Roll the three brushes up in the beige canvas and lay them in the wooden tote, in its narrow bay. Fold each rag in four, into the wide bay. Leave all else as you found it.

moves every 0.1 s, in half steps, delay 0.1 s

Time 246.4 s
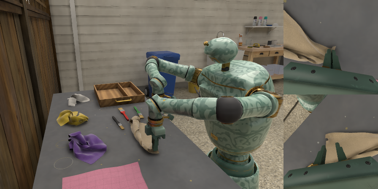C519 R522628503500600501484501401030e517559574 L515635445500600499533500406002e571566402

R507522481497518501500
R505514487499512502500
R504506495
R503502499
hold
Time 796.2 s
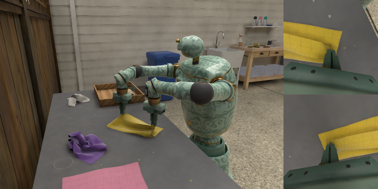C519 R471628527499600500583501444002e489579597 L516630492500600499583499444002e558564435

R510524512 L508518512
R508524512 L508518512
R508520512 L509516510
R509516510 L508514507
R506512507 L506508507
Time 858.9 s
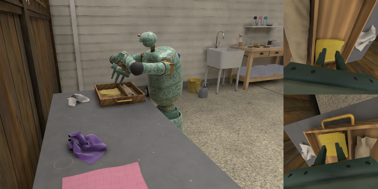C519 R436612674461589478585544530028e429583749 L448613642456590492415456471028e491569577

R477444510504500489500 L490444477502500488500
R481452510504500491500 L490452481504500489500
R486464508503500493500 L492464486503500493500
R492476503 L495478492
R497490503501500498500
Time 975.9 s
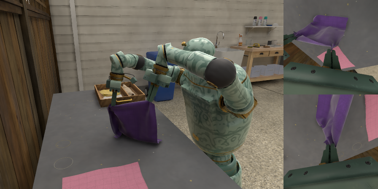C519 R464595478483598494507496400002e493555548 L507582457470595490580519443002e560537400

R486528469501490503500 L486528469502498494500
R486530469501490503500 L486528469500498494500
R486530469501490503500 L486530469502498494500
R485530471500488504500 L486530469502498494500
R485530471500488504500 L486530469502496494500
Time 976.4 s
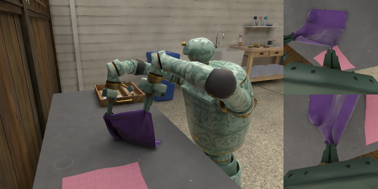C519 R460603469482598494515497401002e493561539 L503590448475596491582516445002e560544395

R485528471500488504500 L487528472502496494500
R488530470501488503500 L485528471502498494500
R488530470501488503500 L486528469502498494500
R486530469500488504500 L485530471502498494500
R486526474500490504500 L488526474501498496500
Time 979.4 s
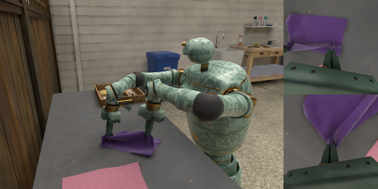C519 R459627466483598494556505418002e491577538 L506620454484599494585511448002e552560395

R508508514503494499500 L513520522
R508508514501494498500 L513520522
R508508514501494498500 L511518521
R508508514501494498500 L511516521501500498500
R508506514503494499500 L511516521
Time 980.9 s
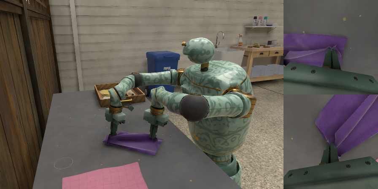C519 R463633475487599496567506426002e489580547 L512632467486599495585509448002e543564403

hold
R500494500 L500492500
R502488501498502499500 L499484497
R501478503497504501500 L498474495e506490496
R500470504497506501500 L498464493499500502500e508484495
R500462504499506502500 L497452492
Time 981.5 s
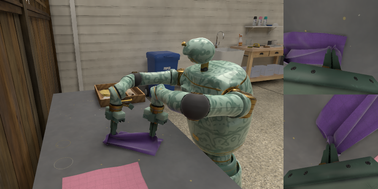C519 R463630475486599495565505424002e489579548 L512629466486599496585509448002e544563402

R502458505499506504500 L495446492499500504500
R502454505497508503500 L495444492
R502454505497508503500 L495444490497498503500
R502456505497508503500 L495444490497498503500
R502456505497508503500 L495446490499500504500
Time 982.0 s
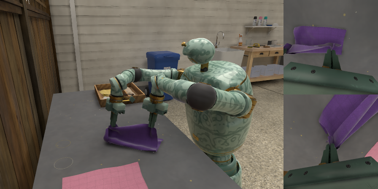C519 R463618476483598493559505420002e489571550 L510613464483598494585511449002e549552402

R500456506497510503500 L493444489
R500456506497512501500 L491446490497502503500
R496456509496516500500 L486446491496504505500e509480504
R496458511496522500500 L482448491496508505500
R491460512493528502500 L477450487494512504500
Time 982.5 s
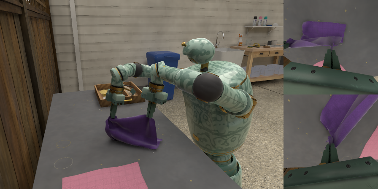C519 R463608478481598492550503413002e489565552 L508600461480598493583513446002e552546401

R491460514494530500500 L473450488493514506500
R490460515492532499500 L470450489493514508500
R490458515492532499500 L470450489493514506500
R489458517491532501500 L471450487492514505500
R492458516492532499500 L471450487492514505500
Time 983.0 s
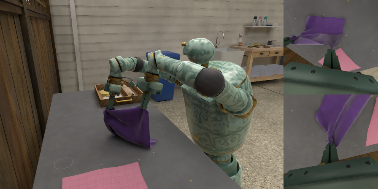C519 R460596482478597491521496402002e491556555 L499586457474596490574513434002e554542403

R492458516492532499500 L471450487493514508500
R490460515494532500500 L473450488493514508500
R490460515493534502500 L470450489493514506500
R490462515491534501500 L468452488493516506500
R486466514489532500500 L464460488491516507500e488506510
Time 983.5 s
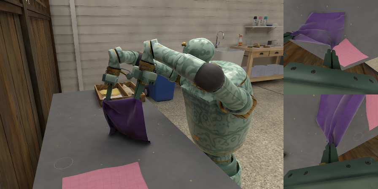C519 R457587485476597491494490401002e493550557 L492575454468594488565513425002e554539406

R482472513489530502500 L456466487491516507500
R481478512490530505500 L447476487490518505500
R479482509487530506500 L445482488489518507500
R478484509486530508500 L441484486489518507500
R478486509486530508500 L439486486489518507500
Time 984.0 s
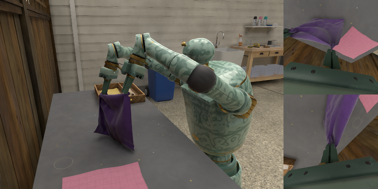C519 R452581488470595488468478408002e495546560 L479568450462591486552508415002e549541410

R478488509487530506500 L438488487489520507500
R478486509487528506500 L438488487488520508500
R478486507487526506500 L445486488488518508500
R483488506489522507500 L454488491489514507500
R487492506492516505500 L466490494492510503500
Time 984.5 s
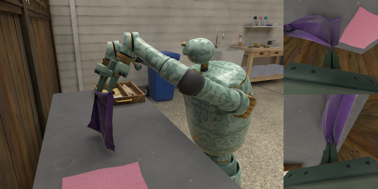C519 R446578490462592486447466422002e495545562 L464565446456588484537502407002e542546416

R494494504495510502500 L480494497497506503500
R499496502497506501500 L492498499499504504500
L498498499
hold
hold
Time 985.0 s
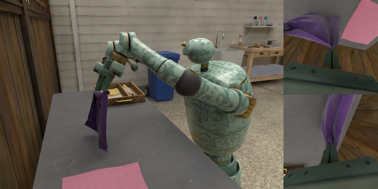C519 R444577491460590486443463427002e496544563 L460564445453587483533500406002e540548419

hold
hold
hold
hold
hold
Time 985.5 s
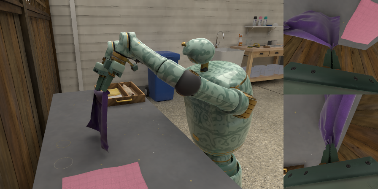C519 R444577491460590486443463427002e496544563 L460564445453587483533500406002e540548419

hold
hold
hold
hold
hold
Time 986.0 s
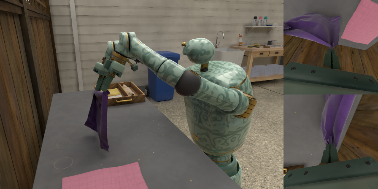C519 R444577491460590486443463427002e496544563 L460564445453587483533500406002e540548419

hold
hold
hold
hold
hold
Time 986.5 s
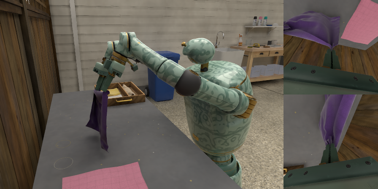C519 R444577491460590486443463427002e496544563 L460564445453587483533500406002e540548419

hold
hold
hold
hold
hold
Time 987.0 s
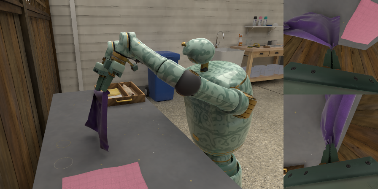C519 R444577491460590486443463427002e496544563 L460564445453587483533500406002e540548419

hold
hold
hold
hold
R504500501 L506500502
R509504504501500498500 L511504504
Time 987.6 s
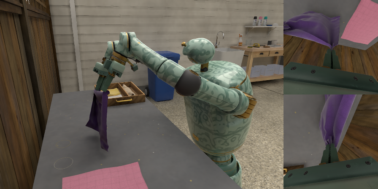C519 R444578491460590486443463427002e496544563 L460564446453587483533500406002e540548419

R517508506 L519508505501500498500
R524512509501500496500 L525512507501500496500
R533514510501500496500 L533516510501500496500
R536518512502500494500 L536518512501500496500
R538520512502500494500 L540520513502502494500
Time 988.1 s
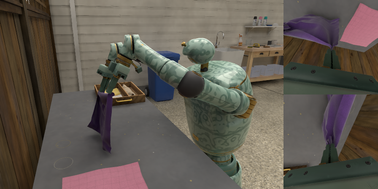C519 R450581493462591486442465427002e496544566 L466567447454588484533500406002e542548415

R536520513502500494500 L538522512502500494500
R536522513502500494500 L538524512502500494500
R536524512501498496500 L536524512502500494500e504510482
R536526512501498496500 L536528512e504510484
R534528511503496497500 L536530512500500496500
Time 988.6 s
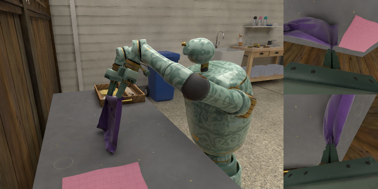C519 R459587496465593488441468425002e496544572 L475574451458590486533500406002e545549410

R534528511503496497500 L536530512500500494500
R534528511501496496500 L536530512
R536528512501496496500 L538530512501500496500
R534528511503496497500 L538528512501500496500
R534528511503496497500 L536528512502500494500
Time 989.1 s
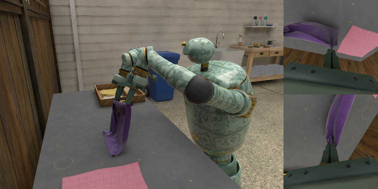C519 R469596499468594489444471422002e496546577 L485582454461591486533500406002e547550405

R534528511 L536530512
R534528511501498496500 L536532512501502496500
R534528511503496497500e496514509 L536530512501502496500
R531528509503494497500 L534530511502500494500
R526528510503492497500 L533532510
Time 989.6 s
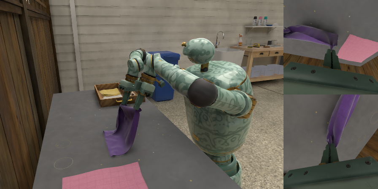C519 R476603502470595490446474420002e496548580 L494590457464592488533500406002e548551402

R524526509503492497500 L533532510
R527530508505490498500 L533534510501500498500
R525530507504490500500 L531534509
R523530507503490499500 L531534509e496514499
R522528508503490499500 L532532512501500498500e494518498
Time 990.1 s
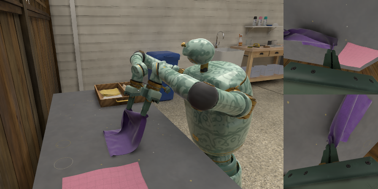C519 R483611504473596490453478415002e495552582 L502600460465593488533500406002e549554400

R522528508504490500500 L532532512e496512500
R523530507505490498500 L531534509e496512500
R523530507503490497500 L531534509501502498500
R523528507503490499500 L533534510
R523528507503490499500 L533534510501500498500
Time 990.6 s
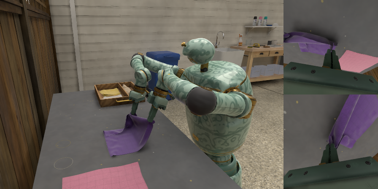C519 R488618506475596491460481411002e494555582 L509608463466593488533500406002e548557400

R523528507504488500500 L533534510
R521526508504488500500 L531532509501500498500
R519522507503490499500 L528532511
R519520507503490499500 L526532510501500498500
R518516504504488501500 L523530507
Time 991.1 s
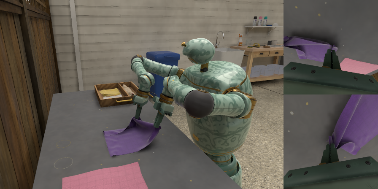C519 R493625508476597491468484407002e493558582 L517617466467594489533500406002e546560401

R518516504504488501500 L523528507
R516514504504488501500 L523528507
R515514506502488501500 L524528509e489520507
R515512506502488501500 L522528508
R515514506502488501500 L522528508
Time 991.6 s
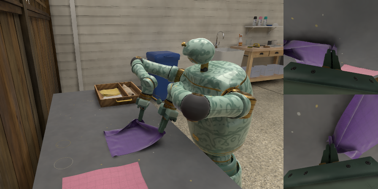C519 R497629509476597491479486403002e492561582 L523625468468594489533500406002e544563402

R515514506504488501500 L523530507
R515514506504490501500 L523528507
R514512503504490501500 L521524506
R512510502502492501500 L517520506
R509506504502494501500 L513516505
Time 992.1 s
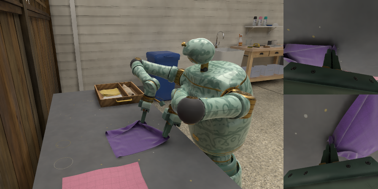C519 R500633510476597492489489401002e491563582 L528632469467594489533500406002e541567405

R507504503500496500500 L509510504
hold
hold
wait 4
R499500502500500500510 L503500499500500500510
R501500503500500500508 L503500497500500500508
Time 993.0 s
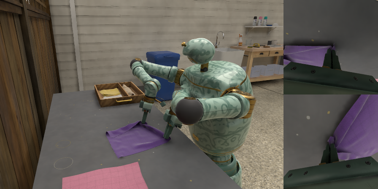C519 R501634511476597491491489401002e491564582 L529634470468594489533500406003e540568406

R502500505 L502500494501500498500
R502498507502500501509 L502500494501500498510
R501498509 L503500493501500498500
R502500511499498502510 L505500491501500498510
R502500511 L506500489501500496500
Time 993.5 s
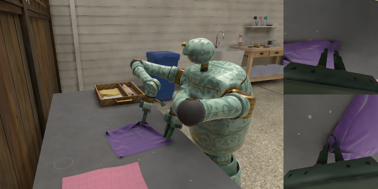C519 R501634512476597492491490401019e491564583 L530635468469594489533500406020e541569404

R502500511500500500505 L504498491501502496505
R502494511 L504494491
R504488512502498501500 L504490489500502496500
R508482514502494501500 L504482491500504494500
R508476512502494501500 L502476490500506494500
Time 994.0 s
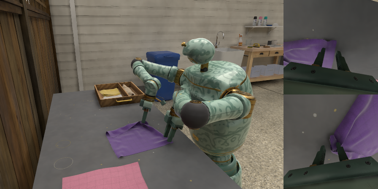C519 R502633515475597492492489401034e492564586 L531634466472595490532500405034e544569400

R508472512502494501500 L502472490500506494500
R508470512502494501500 L502472490498506493500e514490486
R508474512502494501500 L501474492500506494500
R507478509502494501500 L500478494500506494500
R504484506 L501484496
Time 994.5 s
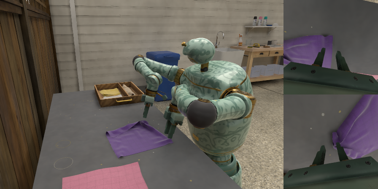C519 R504627518475596492498491400034e495559590 L531627463477597492527499404034e548566396

R502488505500498500500 L501488496499502497500
hold
hold
hold
hold
R503498499 L498498499500504500500
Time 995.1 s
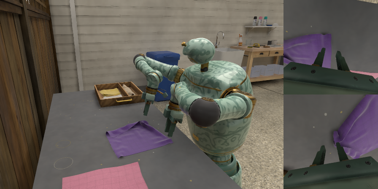C519 R504624519475596491500491400034e496558592 L531625462479598493525498403034e550565395

R503498497500498500503 L496498499498508499503
R504496495500496500500 L491496496496516499500
R504496495503494499500 L487494495496522499500
R505496493503494499500 L486494492494528498500
R504496491503492499503 L485494490493532495500
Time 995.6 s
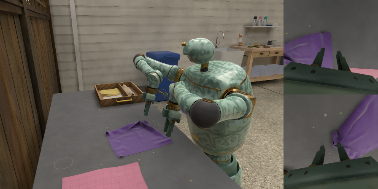C519 R505624519476597491503492400037e496557591 L529624462479598493514496401037e550566394

R504494491500492500500 L480492490493534495500
R505494491500492500500 L480492490494534498504
R505496491503492499500 L480492490494534498500
R505496491503492499500 L480492490493534497500e500520496
R505494491501492498500 L480492490493534497500
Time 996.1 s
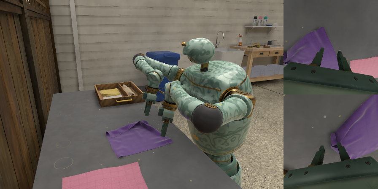C519 R506623516477597492510494401040e495556588 L523622459481598494481490402041e551570392

R505494491500492500503 L479494492493534497500
R505494491502492501500 L482492491493532497500
R505496491503492499500 L482492491493532497504
R505496491501492498500 L480492490494534498500
R505494491501492498503e496506494 L480492490494534498500
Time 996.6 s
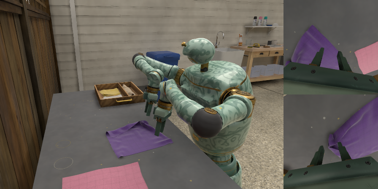C519 R507622514478597491517495402043e494556586 L519621456482598493454486412045e551573392

R504494491503492499500 L480492490493534497500
R504496491503492499500 L480492490493534497500
R505496491500492500500 L480494490493534497500
R505494491500492500503 L480492490493534497504e494518504
R505494491502492501500 L480492490493534497500
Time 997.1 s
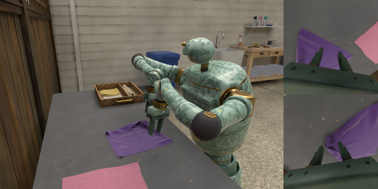C519 R508621512480598491524496403046e494556583 L513619453483598493429483432045e551576392

R505496491503492499500 L480494490495534496500
R505496491501494498500 L479494494494534498500
R505498491501494498500 L477496500494534498500
R505500491502494501500 L474500507493534497500
R506502489502496501503 L472502511493534497503
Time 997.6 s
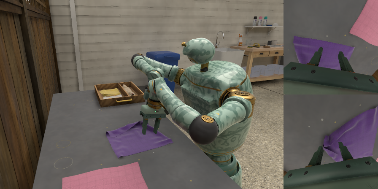C519 R509620509482598491531497405049e493556580 L507617452485599493409483461049e548580395

R506502489500496500500 L469502514494534498500
R506502489 L468504516496534500500
R506502489501498498500 L467506520494534500500
R506502489501496498500 L468504518494532500500e478526530
R506502489 L470504518494532498500
